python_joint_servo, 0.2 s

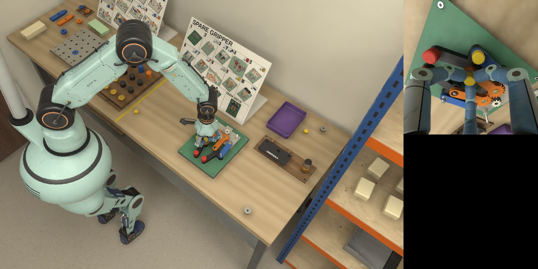R joints 44 40 103 10 33 -56, 338 -351 43, 0 1 -100, 100 6 0, 13, tips 0 -15 132, 12 7 132, -12 7 131. Torso joints 286. Base. Camera -306 -857 1322, 43 35 -83, 64 -77 0
arm.servo_j([0.772, 0.693, 1.803, 0.168, 0.571, -0.971])
arm.gripper.move(0.013)
arm.move_thumb(0.000, -0.015, 0.132)
arm.move_index(0.012, 0.007, 0.132)
arm.move_middle(-0.012, 0.007, 0.131)
torso.move(0.286)
base.move(0.000, 0.000, 0.000)

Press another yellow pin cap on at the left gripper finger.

arm.servo_j([0.772, 0.704, 1.800, 0.173, 0.563, -0.828])
arm.gripper.move(0.000)
arm.move_thumb(0.000, -0.005, 0.124)
arm.move_index(-0.002, -0.002, 0.121)
arm.move_middle(0.001, -0.002, 0.121)
